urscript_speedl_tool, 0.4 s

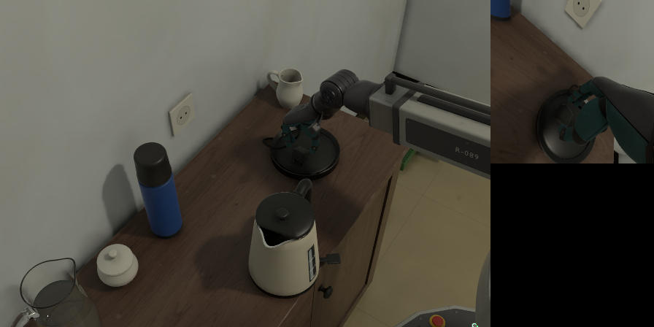R 99 1077 996, 12 99 -9, -79 14 59, 49, tips 15 16 122, 24 80 123, 6 80 122, -8 31 77, -18 32 70. Camera 1959, -3 75 66, 100 4 0

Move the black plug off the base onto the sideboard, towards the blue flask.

speedl(in_tool([0.000, 0.008, 0.058, 0.00, 0.00, 0.02]), a=5)
rq_move(112)
set_thumb([0.000, -0.006, 0.000])
set_index([0.000, 0.000, 0.000])
set_middle([0.001, 0.003, 0.002])
set_ring([0.000, 0.000, 0.004])
set_little([0.000, 0.000, 0.000])
